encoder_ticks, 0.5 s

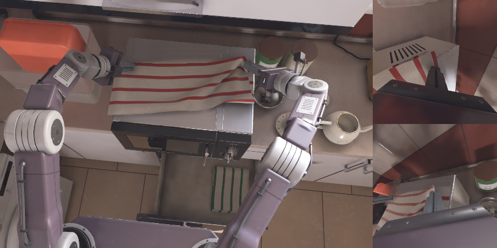R joints 27 69 47 66 61 105, 689 -260 1223, 60 59 -54, 42 -81 -42, 2. L joints 5 51 76 47 32 21, 660 139 1201, 49 -35 -80, 72 -35 60, 3. Torso joints 914. Camera 158 -109 2122, 32 4 -95, 10 -99 0
2351,2838,2585,2798,2744,3245,2,2103,2626,2908,2583,2416,2292,3,914

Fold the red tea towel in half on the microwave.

2386,2761,2647,2756,2874,3128,0,2104,2631,2905,2584,2416,2291,7,913
